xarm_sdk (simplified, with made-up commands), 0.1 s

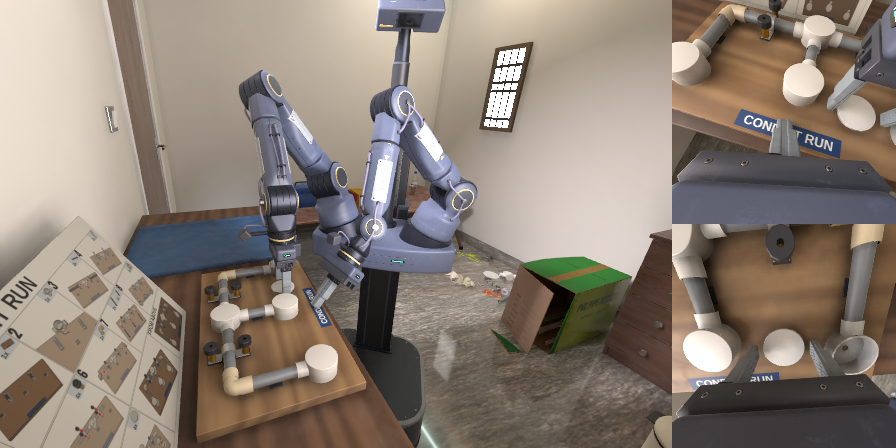R 394 -231 42, 0 0 -100, -83 -56 0, 73. L 442 -123 35, 50 -46 -73, -67 -74 1, 0. Base. Camera 1032 40 478, -91 -19 -36, -22 97 4
right.set_servo_cartesian([393.9, -230.7, 41.5, -180.0, 0.0, -55.7])
right.set_gripper_position(566)
left.set_servo_cartesian([441.8, -123.1, 35.5, 179.2, -43.0, -41.7])
left.set_gripper_position(0)
base.move(0.0, 0.0, 0.0)

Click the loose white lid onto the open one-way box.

right.set_servo_cartesian([395.0, -231.2, 39.7, -180.0, -0.1, -55.8])
left.set_servo_cartesian([438.9, -115.9, 17.3, 180.0, -40.2, -41.8])
base.move(0.0, -0.1, 0.0)
